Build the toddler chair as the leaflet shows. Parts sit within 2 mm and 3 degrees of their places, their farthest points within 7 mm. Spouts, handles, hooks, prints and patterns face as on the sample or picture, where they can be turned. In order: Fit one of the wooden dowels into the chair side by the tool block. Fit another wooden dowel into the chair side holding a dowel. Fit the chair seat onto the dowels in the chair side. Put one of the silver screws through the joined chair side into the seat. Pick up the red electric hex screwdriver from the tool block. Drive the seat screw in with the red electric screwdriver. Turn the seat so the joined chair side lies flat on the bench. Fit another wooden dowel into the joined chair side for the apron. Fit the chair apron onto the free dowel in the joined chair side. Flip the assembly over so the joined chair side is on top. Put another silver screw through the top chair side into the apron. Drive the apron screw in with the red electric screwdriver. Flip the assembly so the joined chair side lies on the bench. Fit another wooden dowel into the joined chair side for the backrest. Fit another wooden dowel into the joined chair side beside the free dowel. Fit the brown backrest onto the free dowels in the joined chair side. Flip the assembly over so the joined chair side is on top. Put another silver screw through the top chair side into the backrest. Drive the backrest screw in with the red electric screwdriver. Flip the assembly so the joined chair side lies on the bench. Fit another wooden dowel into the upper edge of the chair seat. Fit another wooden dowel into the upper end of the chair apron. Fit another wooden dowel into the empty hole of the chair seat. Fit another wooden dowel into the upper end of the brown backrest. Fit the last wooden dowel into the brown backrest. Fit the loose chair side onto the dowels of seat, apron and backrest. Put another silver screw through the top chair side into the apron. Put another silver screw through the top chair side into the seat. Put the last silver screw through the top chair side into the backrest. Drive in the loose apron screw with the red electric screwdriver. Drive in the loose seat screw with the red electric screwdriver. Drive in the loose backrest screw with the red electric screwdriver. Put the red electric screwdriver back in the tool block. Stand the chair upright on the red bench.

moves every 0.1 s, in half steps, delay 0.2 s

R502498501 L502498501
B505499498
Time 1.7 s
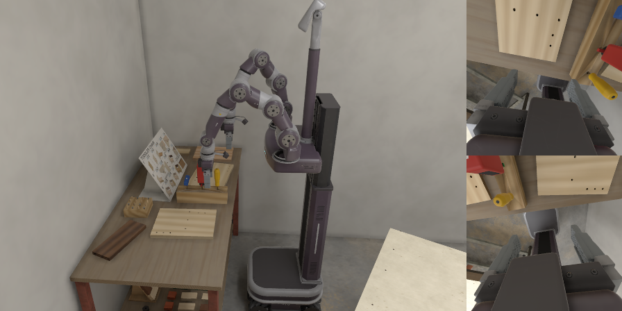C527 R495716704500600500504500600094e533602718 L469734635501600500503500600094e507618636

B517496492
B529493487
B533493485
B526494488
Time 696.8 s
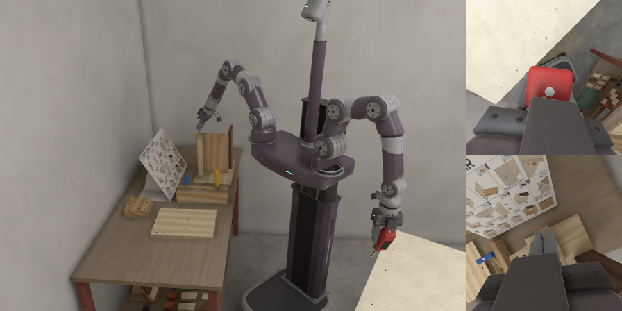C527 R448712750456588517538501592006e499611701 L636725515500600500400500498046e621603537

R499512497
R499506497
R501500498
R500496500
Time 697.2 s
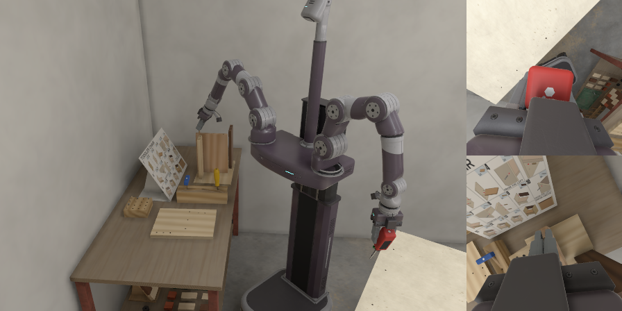C527 R448712750456588517538501592006e499611701 L636725515500600500400500498046e621603537

R498494499
R499494497
hold
hold
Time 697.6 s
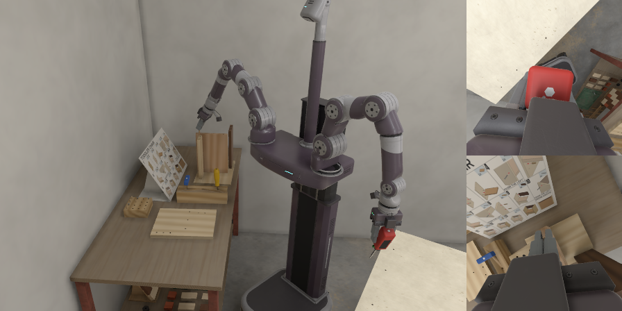C527 R448712750457589517538501592006e499610701 L636725515500600500400500498046e621603537

hold
R500500500
R500500500
R501502503
R501506503
R502508501
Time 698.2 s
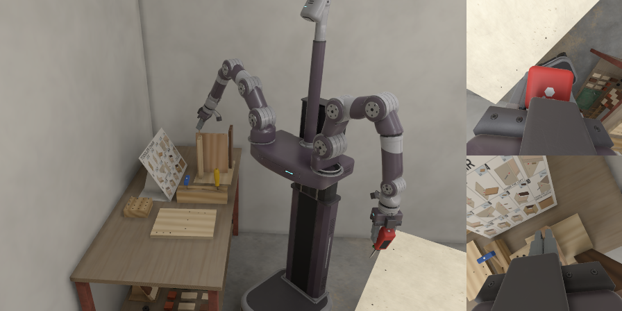C527 R449712750457589517538501592006e499610701 L636725515500600500400500498046e621603537

R500508500
R500512500
R500514500
R500516500
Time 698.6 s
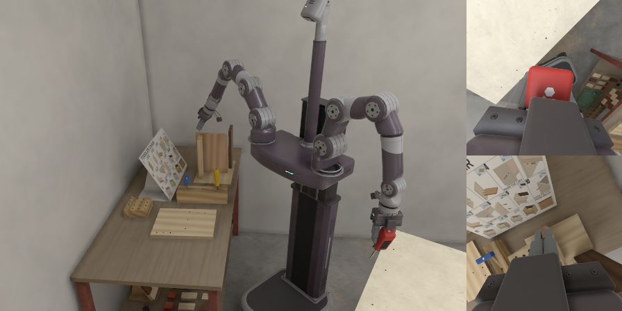C527 R449712751456588517538501592006e499611701 L636725515500600500400500498046e621603537

hold
R498518499
hold
hold
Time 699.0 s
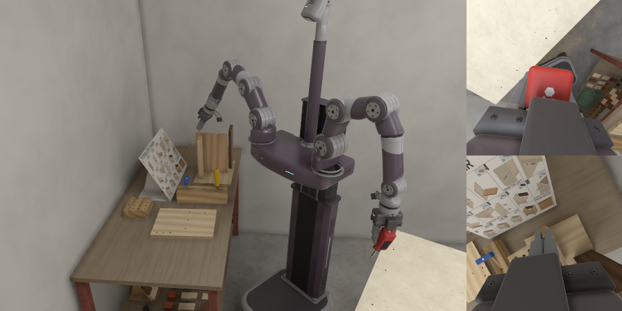C527 R449713751456588517538501592006e499612702 L636725515500600500400500498046e621603537

R498514499
R498510499
R499504497
R499500497
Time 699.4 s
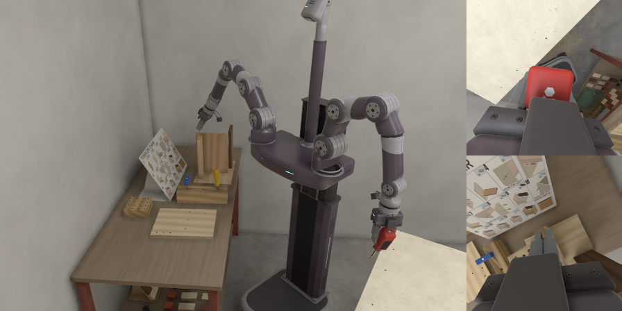C527 R449713751456588517538501592006e499612702 L636725515500600500400500498046e621603537

R499496497
R499492497
hold
hold
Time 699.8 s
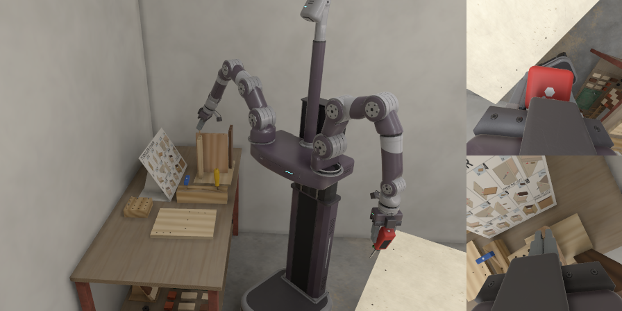C527 R449712751457589517538501592006e499611701 L636725515500600500400500498046e621603537

hold
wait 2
R501500498
R502502497
R502504497
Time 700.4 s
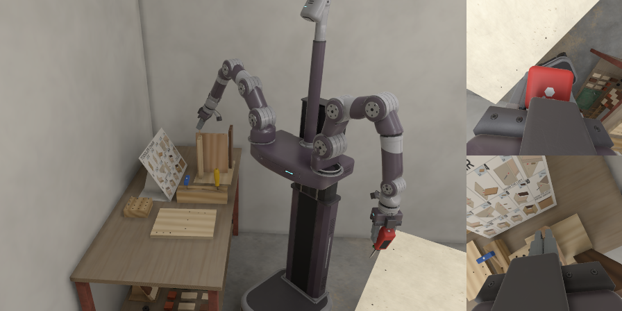C527 R449712751457589517538501592006e499610701 L636725515500600500400500498046e621603537

R502508497
R499508497
R499512497
R499514497
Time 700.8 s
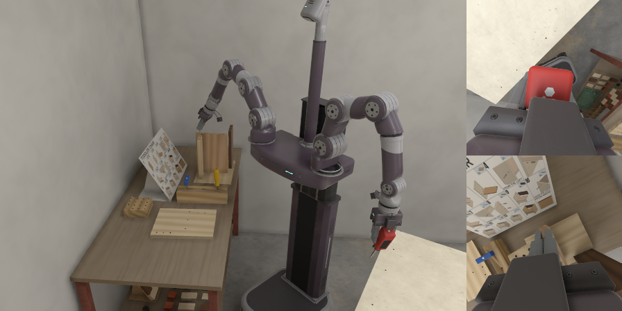C527 R449713750456588517538501592006e499611701 L636725515500600500400500498046e621603537

R499516497
hold
R499518497
hold
hold
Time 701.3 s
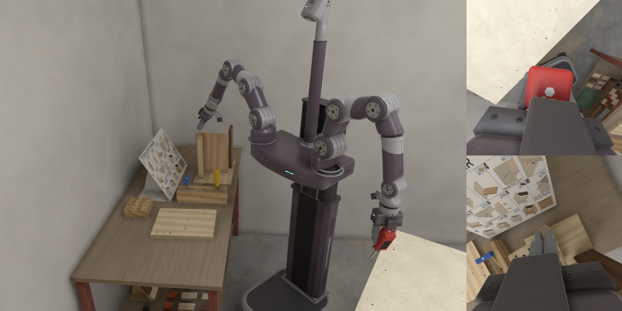C527 R449712750456588518538501592006e499611701 L636725515500600500400500498046e621603537

R499514497
R499512497
R499506497
R499500497
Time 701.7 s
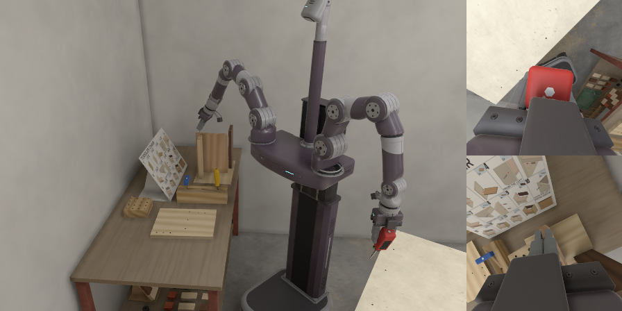C527 R449712750456588518538501592006e499611701 L636725515500600500400500498046e621603537

R499496497
R499494497
R498494499
hold
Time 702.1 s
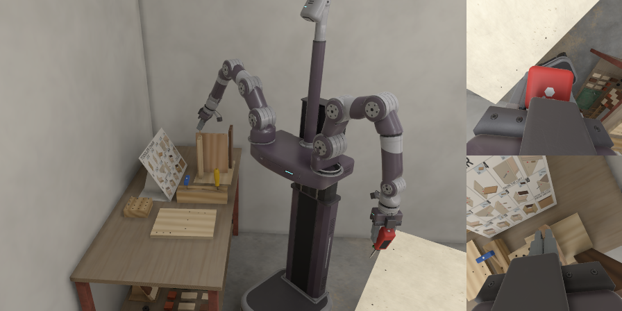C527 R449712750457589517538501592006e499611701 L636725515500600500400500498046e621603537

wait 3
R497500501
R494500501
R493504500
R494508501
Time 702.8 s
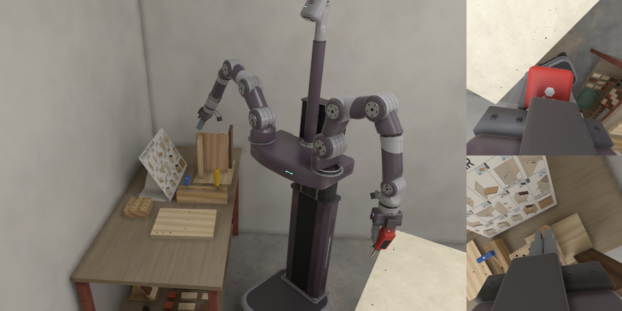C527 R449712750457589517538501592006e499610701 L636725515500600500400500498046e621603537

R497510501
R497512501
R498514499
R497516501
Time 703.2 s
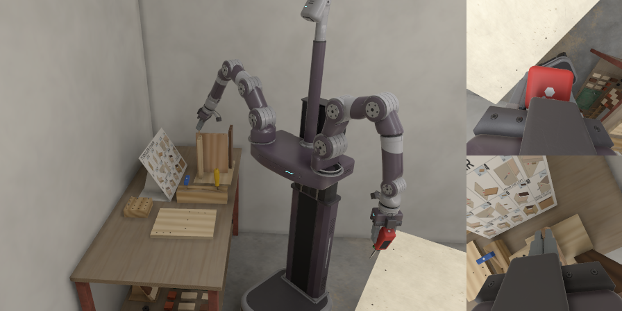C527 R448712751456588517538501593006e499611701 L636725515500600500400500498046e621603537

R497518501
hold
hold
R497514501
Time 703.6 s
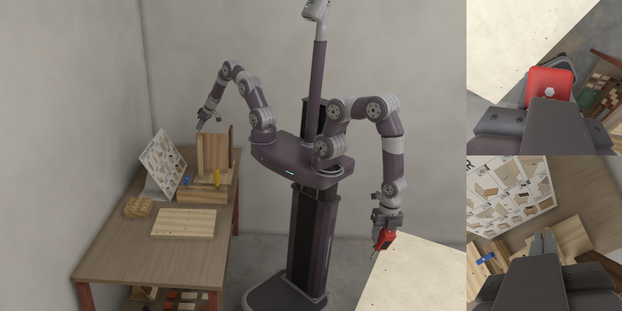C527 R448712751456588517538501592006e498612701 L637725515500600500400500498046e621603537

R497512501
R497506501
R498500499
R498496499
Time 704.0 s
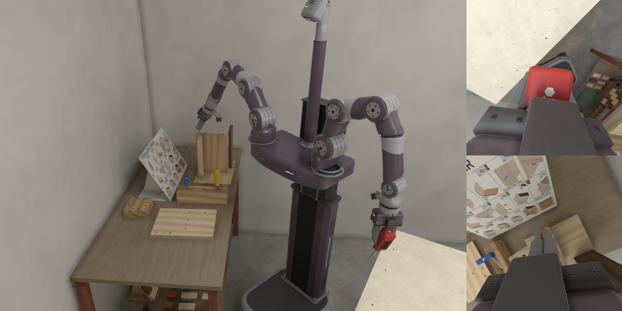C527 R448712751456588517538501592006e499612701 L636725515500600500400500498046e621603537

R500494500
R500494500
hold
hold
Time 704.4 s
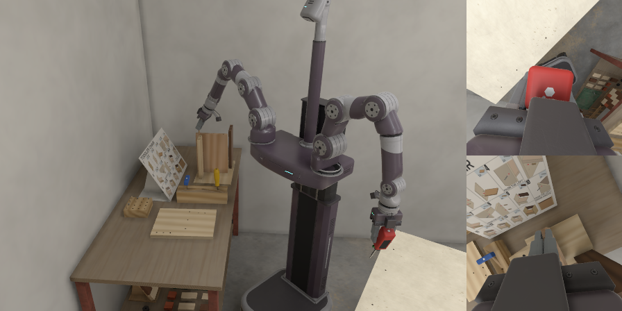C527 R448712751457589517538501592006e499611701 L636725515500600500400500498046e621603537

hold
R501498498503500499500
R501498498504500498500
R502498497507500497500
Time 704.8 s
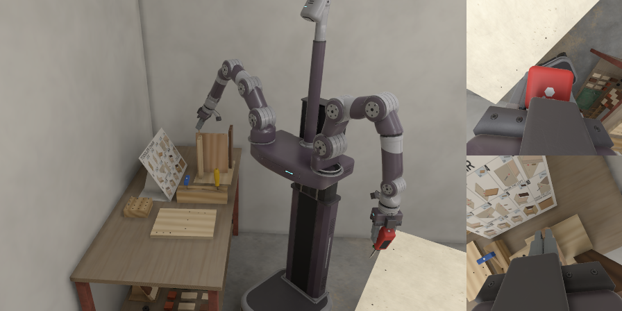C527 R448712751457588517538501592006e499611701 L636725515500600500400500498046e621603537

R502498497507500497500
R501498498507500497500
R501498498
R499498497503500499500
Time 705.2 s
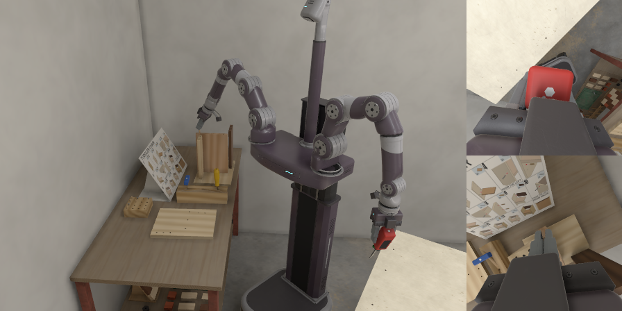C527 R449711751458588521538496592006e499610700 L636725515500600500400500498046e621603537

hold
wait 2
R500500500
R502500501
hold
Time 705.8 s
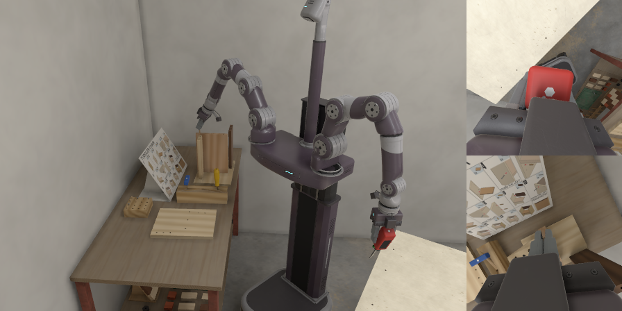C527 R449711750459588523538494592006e498609699 L636725515500600500400500498046e621603537

R502500501
hold
hold
R501498498
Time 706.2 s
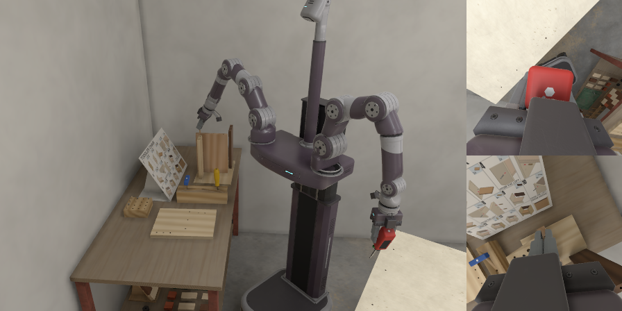C527 R449711751459588523538494592006e499609699 L636725515500600500400500498046e621603537

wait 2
R500500500
hold
R498500499
R498502499
R498506499
R497508498
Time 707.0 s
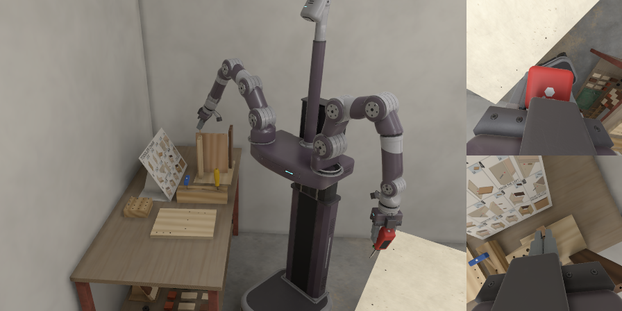C527 R449712751459588523538494592006e499610699 L636725515500600500400500498046e621603537

R497508498
R498510499
R500508500
hold
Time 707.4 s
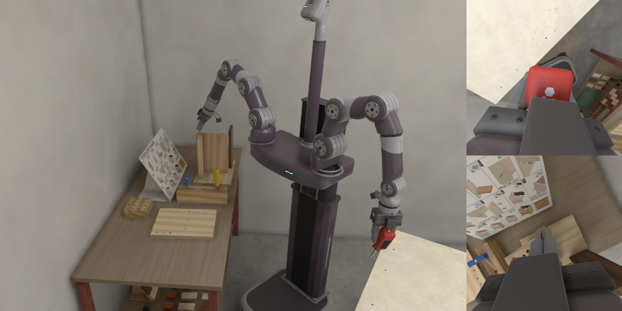C527 R449713751459588523538494592006e498611700 L636725515500600500400500498046e621603537

R497504501
hold
hold
R497506501
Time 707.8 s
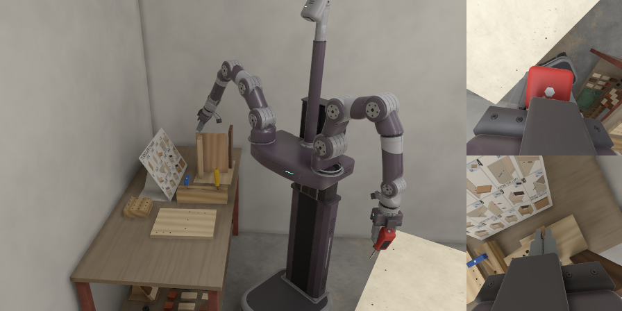C527 R449714751459588523538494592006e498611700 L636725515500600500400500498046e621603537

R497508501
R497510501
R496514502
R496518502
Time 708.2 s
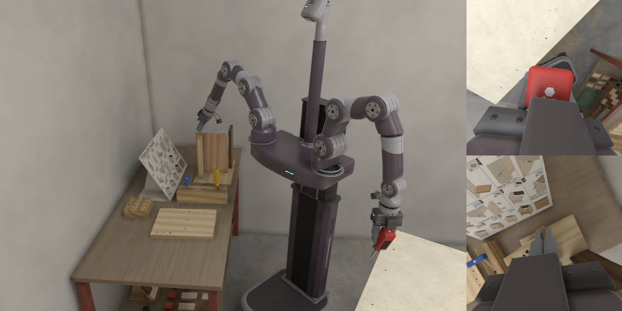C527 R449714751459588523538494592006e498612700 L636725515500600500400500498046e621603537

R494518501
R494518501
R494516501
hold
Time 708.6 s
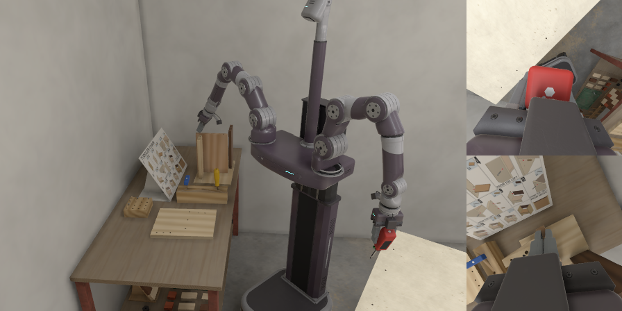C527 R449716751458588523538494592006e498613701 L637725515500600500400500498046e621603537

hold
hold
hold
R496506499500500500514
R497504498
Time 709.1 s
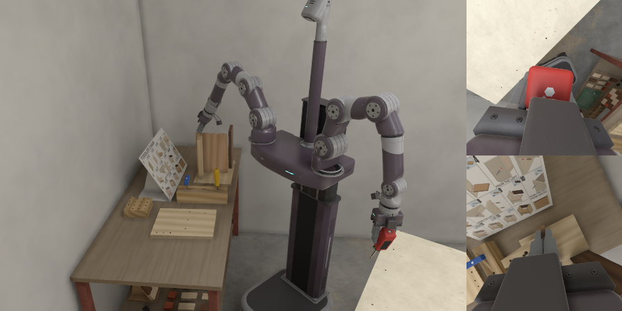C527 R449717751458588523538494592006e497614701 L637725515500600500400500498046e621603537

R497500498
R499494497
hold
hold
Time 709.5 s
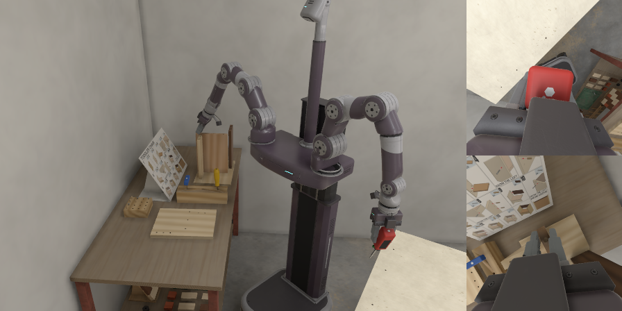C527 R449717751458588523538494592020e497614700 L636725515500600500400500498046e621603537

R501498498
R500494500
R500490500
R501486498
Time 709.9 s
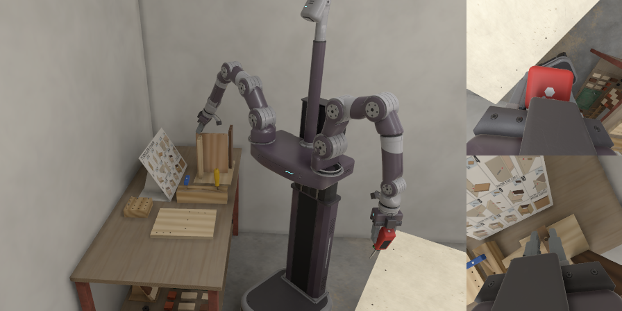C527 R449717750458588523538494592020e498613700 L636725515500600500400500498046e621603537

R501484498
R504484498
R506486499
hold
